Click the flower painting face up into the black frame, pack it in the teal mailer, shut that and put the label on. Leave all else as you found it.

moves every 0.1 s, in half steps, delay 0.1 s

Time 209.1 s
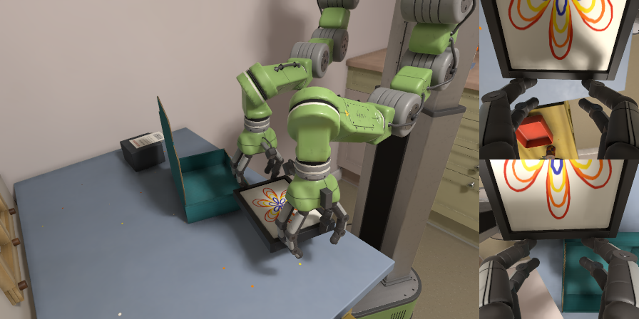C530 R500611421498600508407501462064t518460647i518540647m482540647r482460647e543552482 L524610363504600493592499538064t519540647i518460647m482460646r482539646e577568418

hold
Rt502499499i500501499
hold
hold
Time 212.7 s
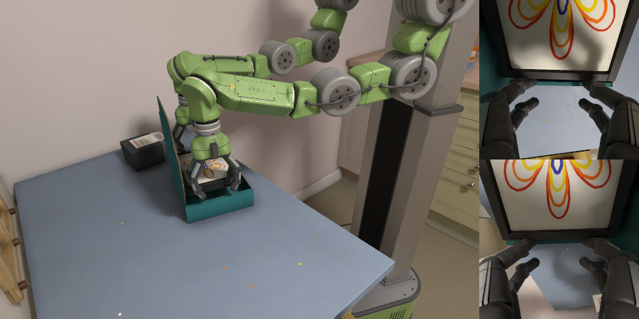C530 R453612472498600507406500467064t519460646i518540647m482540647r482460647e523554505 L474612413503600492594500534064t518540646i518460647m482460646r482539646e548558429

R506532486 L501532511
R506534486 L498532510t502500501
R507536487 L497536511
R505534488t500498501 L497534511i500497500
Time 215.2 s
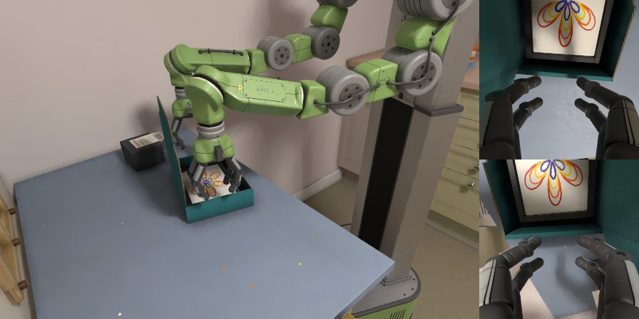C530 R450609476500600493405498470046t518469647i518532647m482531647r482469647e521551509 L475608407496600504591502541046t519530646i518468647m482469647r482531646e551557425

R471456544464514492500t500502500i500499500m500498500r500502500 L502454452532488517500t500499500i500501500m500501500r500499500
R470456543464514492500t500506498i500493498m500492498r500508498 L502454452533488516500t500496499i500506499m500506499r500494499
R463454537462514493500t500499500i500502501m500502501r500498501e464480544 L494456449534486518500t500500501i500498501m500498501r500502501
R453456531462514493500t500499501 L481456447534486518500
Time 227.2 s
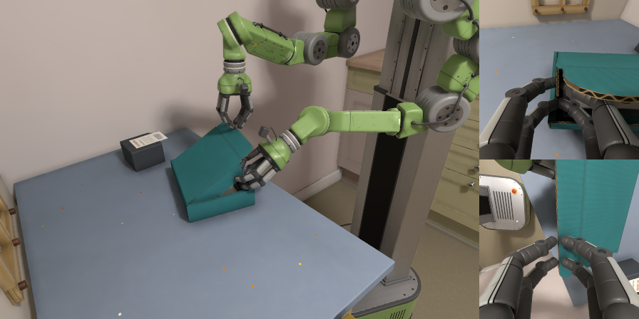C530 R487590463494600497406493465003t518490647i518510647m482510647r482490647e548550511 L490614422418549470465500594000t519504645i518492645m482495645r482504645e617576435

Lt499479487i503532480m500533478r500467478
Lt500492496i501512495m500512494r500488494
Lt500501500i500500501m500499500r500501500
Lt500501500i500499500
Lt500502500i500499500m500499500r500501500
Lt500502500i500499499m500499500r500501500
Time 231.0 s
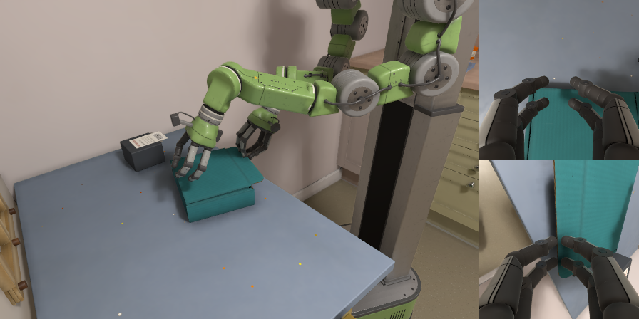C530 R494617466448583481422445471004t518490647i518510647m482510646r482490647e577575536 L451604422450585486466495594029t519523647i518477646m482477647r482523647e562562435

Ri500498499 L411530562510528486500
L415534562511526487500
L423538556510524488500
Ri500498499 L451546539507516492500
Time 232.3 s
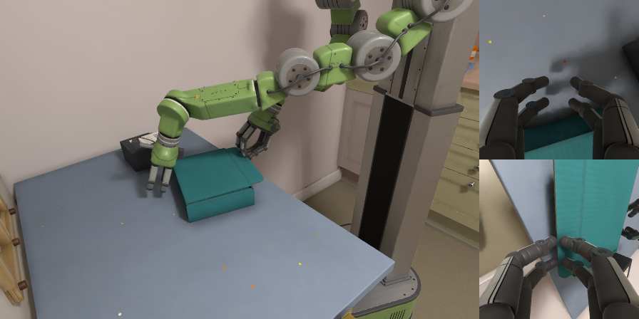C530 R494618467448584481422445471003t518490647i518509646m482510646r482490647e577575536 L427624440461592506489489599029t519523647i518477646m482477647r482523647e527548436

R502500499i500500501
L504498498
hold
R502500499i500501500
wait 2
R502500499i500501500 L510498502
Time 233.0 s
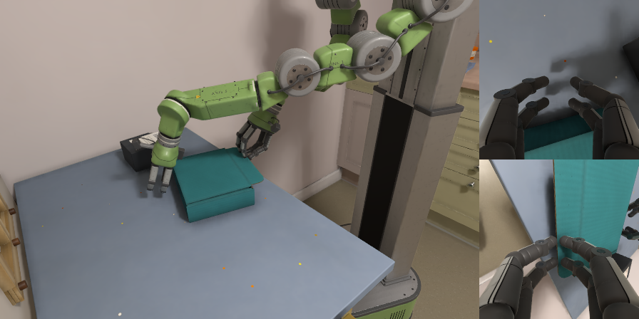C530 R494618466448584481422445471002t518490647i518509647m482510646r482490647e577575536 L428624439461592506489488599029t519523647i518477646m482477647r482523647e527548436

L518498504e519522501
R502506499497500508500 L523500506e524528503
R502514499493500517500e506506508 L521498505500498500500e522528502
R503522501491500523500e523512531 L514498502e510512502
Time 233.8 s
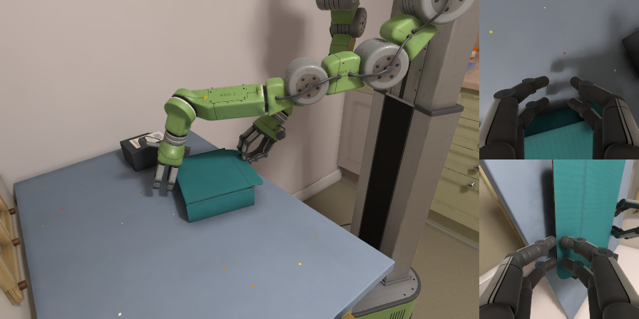C530 R494622466433570475434429476004t518490647i518510646m482510646r482489647e582577543 L432624440461592506488488599029t519523647i518477646m482477647r482522647e532553437

R489528497488500533500 Lr500501500
R487524496489500535500t500502499
R488522495489500535500t500506498i500495498m500494498r500507497
R488518495490500528500i500493497m500493497r500509496
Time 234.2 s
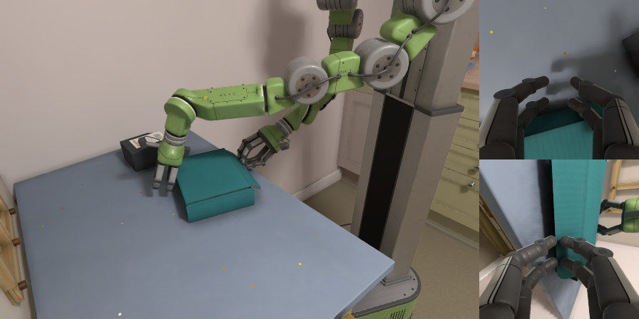C530 R492625466418549470454413483003t519490646i518509646m482509646r482490646e584581548 L431624440461592506488488599029t519523647i518477646m482477647r482522647e532553437

R490512494492500520500r500508497 Lr500502500
R493508495497500511500r500505498
Rr500505498
hold
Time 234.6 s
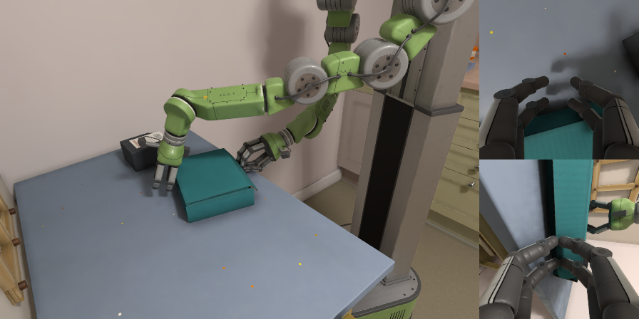C530 R491627465412534467468406488000t519492646i518506644m482508645r482493645e584585549 L431624440461592506487488599029t519523647i518477646m482477647r482522647e532553437

Lr500503500
R496500497
R494492497
R493482495
R491472496 Lr500503500
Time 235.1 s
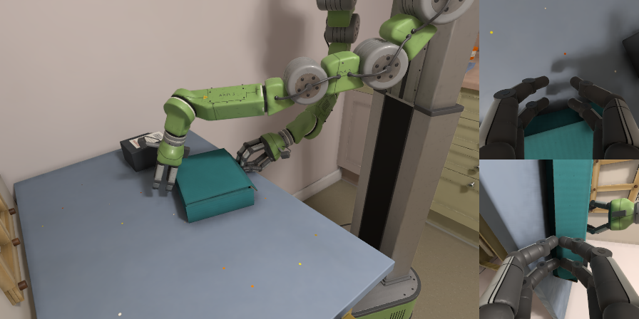C530 R490627465412535467468406488000t519492646i518506644m482507645r482493645e584585549 L431624440461592506487488599029t519523647i518477646m482477647r482522646e532553437

R493470495
R494470497
R493470495 Lr500503501
R491470496
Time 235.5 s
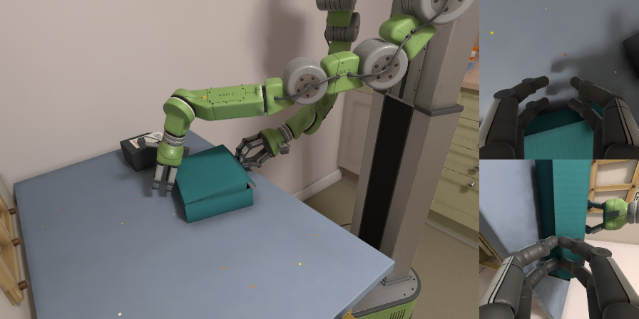C530 R490622465412535467467406488000t519492646i518506644m482507644r482493645e584584549 L431624440461592506487488598029t519523647i518477646m482477647r482523646e532553437

R490472494 Lr500503501
R488472495
R488474495
R488474495
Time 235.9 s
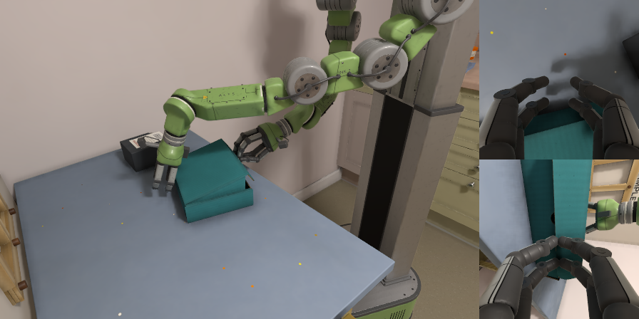C530 R488617464412535467467406488000t519492646i518506644m482506644r482493645e584583549 L431624440461592506487488598029t519523647i518477646m482477647r482523647e532553437

R487476493 Lr500502500
R485480492t499505498i500496499m500495499r500506498
R483486493
R480496492t500504498
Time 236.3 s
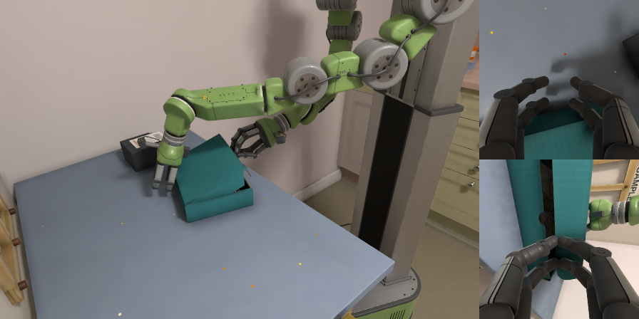C530 R486613463412535467467406488000t519492646i518505644m482506644r482493645e584582547 L431624440461592506487488598029t519523647i518477646m482477647r482523647e532553437

R483504493i500498499m500497499r500506498
R499500498500500496500t500502499i500499500m500499500r500504498
R516490505503500489500t500501499i500501500m500501500r500503498
R527484508506500486500t500497500i500504501m500505501r500499500
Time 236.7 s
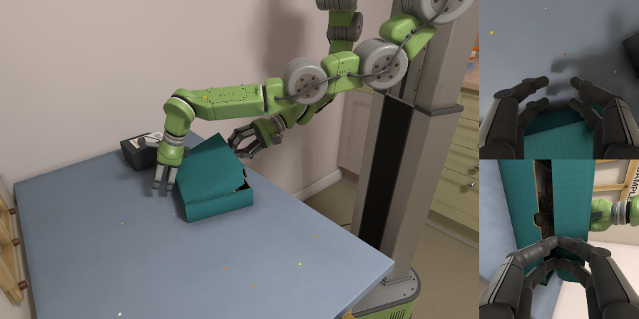C530 R484613463412536467467407488000t519493646i518505644m482505644r482492646e583582546 L431624440461592506487488598029t519523647i518477646m482477647r482524647e532553437

R530482509507500483500t500490501i500512502m500512502r500490501
R531482511507500478500t500485501i500516502m500516502r500485501 L505500502r500500499
R528480510508500476500i500516502m500515502
R518478504509500477500m500512501r500492501
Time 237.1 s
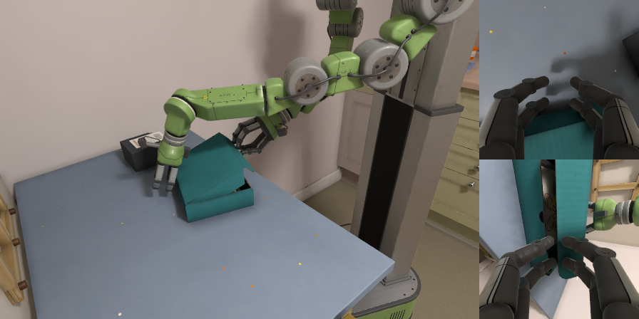C530 R490610465417547469456412484016t519483646i518515646m482515646r482485646e584579548 L431624440461592506488488599029t519523647i518477646m482477647r482524647e532553437

R504472498507500478500i500504500m500505500
R491468496508500480500m500501500
R483466493506500481500m500499500r500499500 Lr500500501
R482468491507500483500 Lr500499501
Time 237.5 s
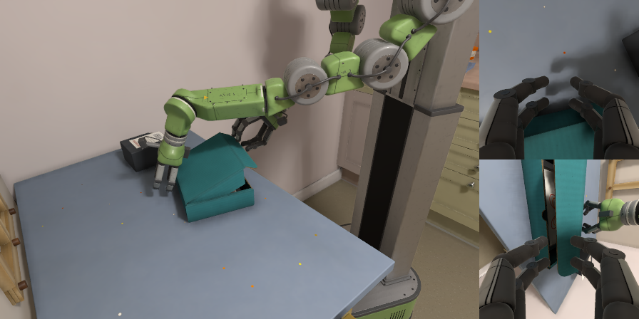C530 R491606465426561472443421479031t519477647i518524647m482525646r482477647e583575545 L432624440461592506488488599029t519523647i518477646m482477647r482524646e532554437

R485472492506500486500
R491480496503500492500
hold
Lr500498500
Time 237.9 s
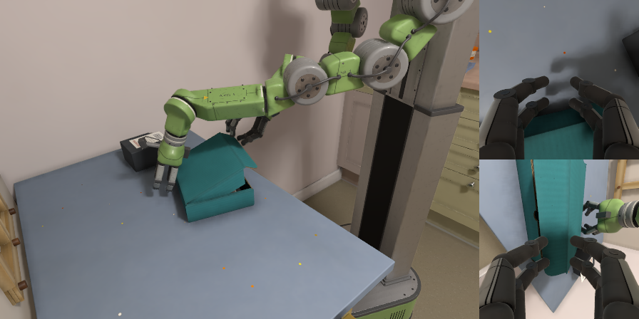C530 R488601464432569475435428476031t519477647i518524647m482524647r482477647e579573538 L432624440461592506488488599029t519523647i518477646m482477647r482524647e532554437

R503498501500500500500
hold
Lr500499499
R499500498e499488498 Le496484500
R493508495
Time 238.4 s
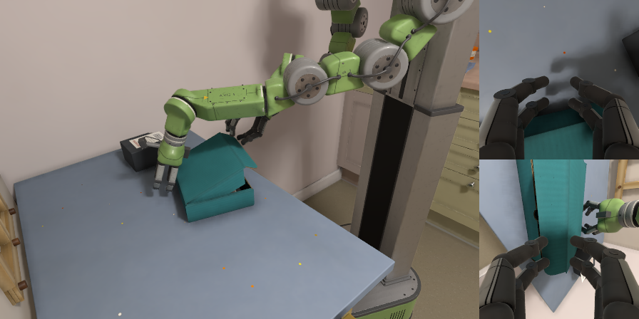C530 R488601464433569475435428476031t519477647i518524647m482524647r482477647e579573538 L432624440461592506488488599029t519523647i518477646m482477647r482523647e532554437

R486516494500502500500
R480520492
R476514492
R475512491
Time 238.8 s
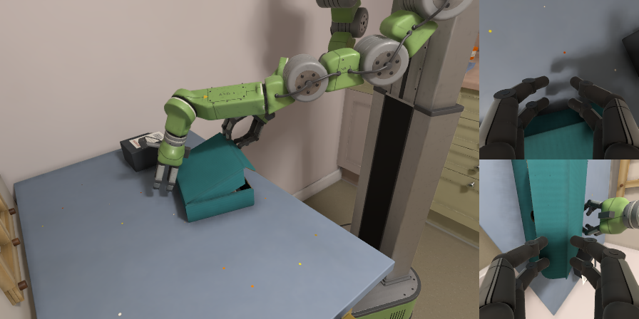C530 R484603463433570475435428476031t519477646i518524647m482524647r482476646e577573536 L432624440461592506488488599029t519523647i518477646m482477647r482522646e532552437

R472510490
R474510489r500502500 Lr500500501
R477512491 Lr500501501
R487520496r500504500
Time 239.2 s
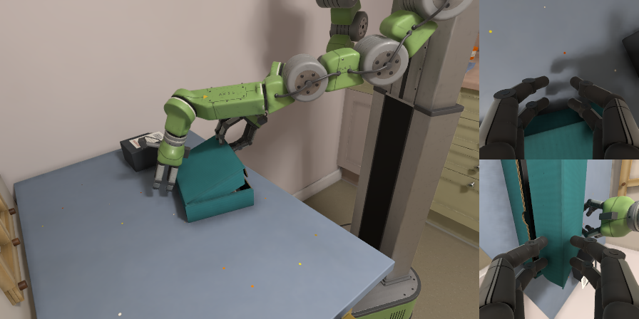C530 R479606461433570476434428476031t519477646i518524647m482524647r482474647e574573532 L431624440461592506488488599029t519523647i518477646m482477647r482522646e532551437

R496528497r500505500
R502528499
R503526501r500505499 Lr500501500
R503520501502500499500
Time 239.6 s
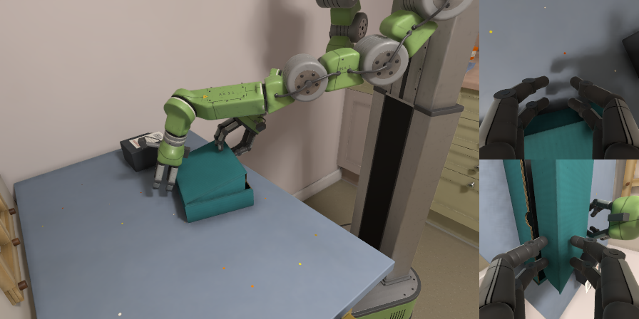C530 R479611461433570475434429476031t519476646i518524647m482524647r482475647e573574532 L431624440461592506488488599029t519523647i518477646m482477647r482522647e532551437

R503514501503500494500 Lr500502500
R502508499504500487500
R502502499506500481500
R503500501507500478500
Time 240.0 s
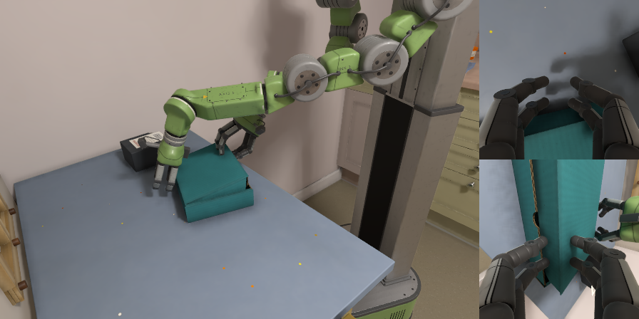C530 R479614461438575477429434475032t519476646i518524647m482524647r482476646e573574531 L431624440461592506488488599029t519523647i518477646m482477647r482523647e532551437

R503502501509500477500t500497501i500503500m500503500r500500499
R505504502508500480500t500493500i500506500m500506500r500496500
R508508503506500481500t500493500i500507500m500507500r500495500
R511510503507500483500t500496499r500495500
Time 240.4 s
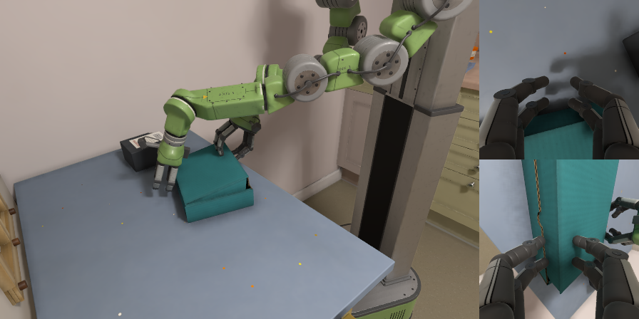C530 R480614461449584482421446472042t519471647i518529646m482529646r482474646e568572526 L431624440461592506488488599029t519523647i518477646m482477647r482523647e532551437

R511514503507500483500t500500499i500503500
R512522505t500501500r500498500
R511530503i500498500m500498500
R509526504501500497500i500497500m500497500
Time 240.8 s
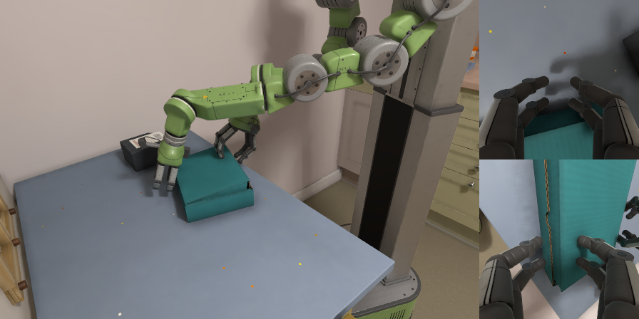C530 R482617462456589484417454470048t519470646i518534646m482534647r482471646e565570524 L431624440461592506488488599029t519523647i518477646m482477647r482523647e532552437

R508522503i500496500m500496500
R505520502i500495500m500495500 Lr500501499
R503516501m500495500
R504512503i500496500m500495500
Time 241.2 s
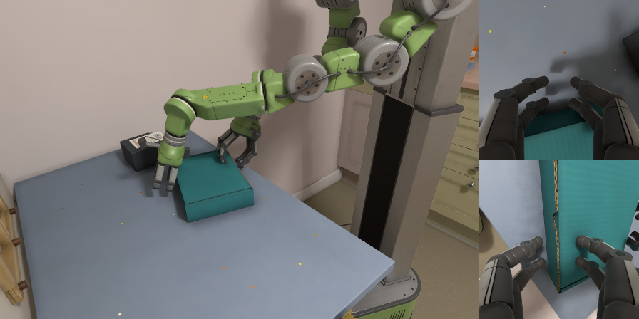C530 R483622462457589485416454470046t519470647i518532647m482533647r482470646e566571525 L432624440461592506488488599029t519523647i518477646m482477647r482523646e532552437

Ri500496500
Ri500496500m500495499 Lr500501501
R503504501i500495500m500494499
R503500501 L500496500
R503480501i500494499m500494499 L493484495498504501500
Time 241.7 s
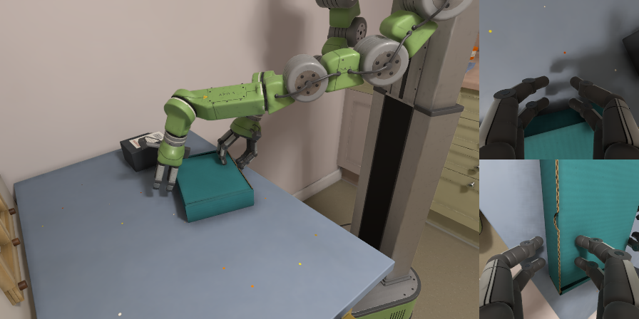C530 R483622462457589484416454470046t519470647i518532647m482531647r482470646e566572525 L432624440461592506488488599029t519523647i518477646m482477647r482524646e532552437

R503456501 L487466489
R497438504i500499500m500499500 L495442482500504500500
R491438509499498503500t500503500i500498500m500498501r500502500 L515428476t500503500i500497500m500498500r500502500
R475446522497496506500t500509500i500496500m500496501r500508500 L531424468m500497500
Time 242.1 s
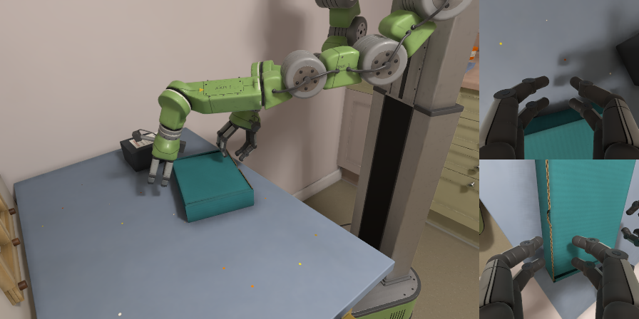C530 R482613463457589484416454470041t519470647i518527646m482527646r482470646e566570524 L430616438461592507491489599029t519523647i518477646m482477647r482524647e531549435

R459460537495494512500t500510500i500495500r500510500 L542430460499500503500i500497500
R437474553492492515500t500505500i500495500m500495500r500504500 L557450450497502504500
R423482565491490518500t500503500i500496500m500495500r500505500e497504506 L571470438496504505500e568536478
R415486571491490521500t500504499i500495499m500494498r500505499 L579484432493504504500e574542477
